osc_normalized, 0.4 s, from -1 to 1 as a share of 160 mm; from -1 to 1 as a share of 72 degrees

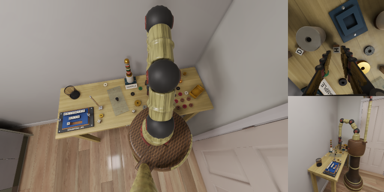R 287 -303 75, -1 2 -100, -40 92 2, 29. Camera 15 136 1071, 26 -34 -90, -79 -62 0

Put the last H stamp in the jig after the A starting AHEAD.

[0.002, 0.003, -0.004, 0.000, 0.000, 0.000, 0.57]
